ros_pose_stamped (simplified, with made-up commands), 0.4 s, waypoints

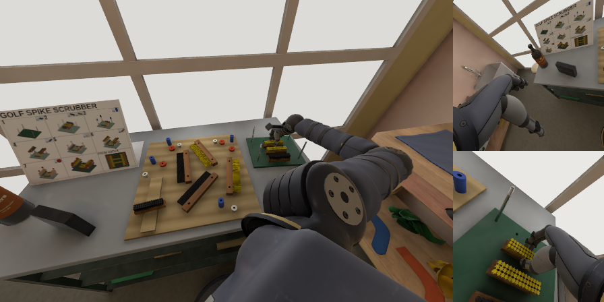R 284 -730 47, 0 0 -100, 68 -74 0, 21, tips 15 28 125, 24 64 125, 7 64 125, -10 43 56, -22 42 51. L 401 303 462, 0 0 -100, -100 0 0, 96, tips 15 12 123, 21 -106 124, 4 -106 125, -13 -107 122, -28 -104 102. Base. Head -52 44. Camera 100 -65 604, 44 -57 -70, -79 -61 0
right_pose: {position: {x: 0.2844, y: -0.7297, z: 0.0469}, orientation: {x: 0.932, y: 0.362, z: 0.000, w: 0.001}}
right_gripper: {position: 0.0209}
right_thumb: {thumb_x: 0.0147, thumb_y: 0.0277, thumb_z: 0.1248}
right_index: {index_x: 0.0238, index_y: 0.0637, index_z: 0.1254}
right_middle: {middle_x: 0.0068, middle_y: 0.0636, middle_z: 0.1250}
right_ring: {ring_x: -0.0099, ring_y: 0.0432, ring_z: 0.0557}
right_little: {little_x: -0.0218, little_y: 0.0418, little_z: 0.0506}
left_pose: {position: {x: 0.4008, y: 0.3031, z: 0.4622}, orientation: {x: -0.708, y: 0.707, z: 0.000, w: 0.000}}
left_gripper: {position: 0.0960}
left_thumb: {thumb_x: 0.0150, thumb_y: 0.0120, thumb_z: 0.1231}
left_index: {index_x: 0.0211, index_y: -0.1056, index_z: 0.1242}
left_middle: {middle_x: 0.0040, middle_y: -0.1062, middle_z: 0.1253}
left_ring: {ring_x: -0.0126, ring_y: -0.1069, ring_z: 0.1215}
left_little: {little_x: -0.0282, little_y: -0.1044, little_z: 0.1022}
base: {forward: 0.0000, left: 0.0000, turn_left: 0.000}
head: {pan: -0.913, tilt: 0.775}

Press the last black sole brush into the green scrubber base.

right_pose: {position: {x: 0.2877, y: -0.7196, z: 0.0828}, orientation: {x: 0.931, y: 0.364, z: 0.000, w: 0.001}}
right_gripper: {position: 0.0268}
right_thumb: {thumb_x: 0.0148, thumb_y: 0.0261, thumb_z: 0.1248}
right_index: {index_x: 0.0238, index_y: 0.0667, index_z: 0.1255}
right_middle: {middle_x: 0.0068, middle_y: 0.0666, middle_z: 0.1251}
right_ring: {ring_x: -0.0099, ring_y: 0.0422, ring_z: 0.0572}
right_little: {little_x: -0.0218, little_y: 0.0408, little_z: 0.0516}
left_pose: {position: {x: 0.4006, y: 0.3034, z: 0.4618}, orientation: {x: -0.708, y: 0.707, z: 0.000, w: 0.000}}
